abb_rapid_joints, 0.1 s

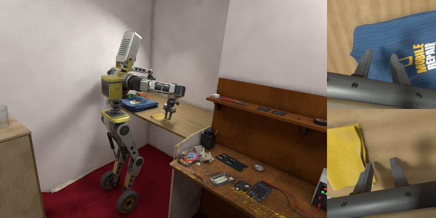R joints 87 55 -113 114 83 -60 49, 377 -198 857, 0 16 -99, 18 -97 -16, 34. L joints 102 48 -107 90 110 -79 -70, 476 220 999, -7 -20 -98, -95 31 0, 36. Torso joints 442. Base. Camera -720 -1420 1492, 61 72 -32, 77 -63 6
T_ROB_R: MoveAbsJ [87.1,54.7,-113.2,113.7,82.7,-59.6,49.4], vmax, fine, tool0;
T_ROB_R: g_MoveTo 34.3;
T_ROB_L: MoveAbsJ [102.4,48.2,-106.5,90.2,109.7,-78.6,-69.8], vmax, fine, tool0;
T_ROB_L: g_MoveTo 36.1;
Set_torso [441.7];
Set_base [0.0,0.0,0.0];

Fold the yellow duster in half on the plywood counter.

T_ROB_R: MoveAbsJ [88.3,56.1,-113.0,114.5,83.1,-60.9,42.0], vmax, fine, tool0;
T_ROB_R: g_MoveTo 31.3;
T_ROB_L: MoveAbsJ [102.5,48.2,-106.5,90.2,109.7,-78.6,-69.7], vmax, fine, tool0;
Set_base [-0.1,0.0,0.0];
